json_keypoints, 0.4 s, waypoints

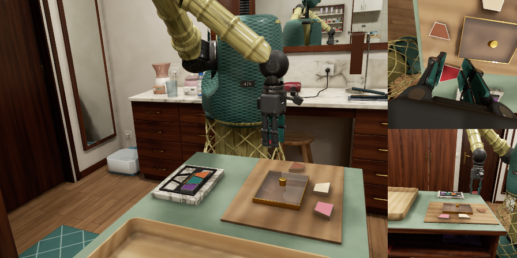R 600 66 126, 0 0 -100, 84 -54 0, 37. Base. Camera 1571 -104 464, -95 -8 -29, -6 100 -7
{"arm": {"points": [599.7, 65.9, 246.4, 575.3, 81.4, 126.4, 623.8, 50.5, 126.3]}, "base": [0.0, 0.0, 0.000]}

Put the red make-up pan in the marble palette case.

{"arm": {"points": [596.0, 2.6, 247.0, 574.6, 2.0, 127.1, 616.5, 2.8, 126.9]}, "base": [-0.1, 0.0, -0.001]}
